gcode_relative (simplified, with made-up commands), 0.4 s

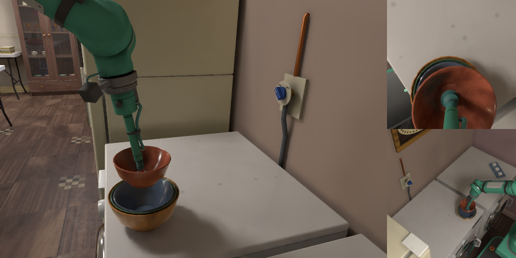R 99 -453 106, 1 -16 -99, -31 -94 15, 0. Camera -408 -429 424, 90 -23 -37, -24 -97 3

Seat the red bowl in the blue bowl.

G91 G1 X-1.1 Y-0.7 Z-24.6 A-0.5 B0.4 C0.0 S0.0
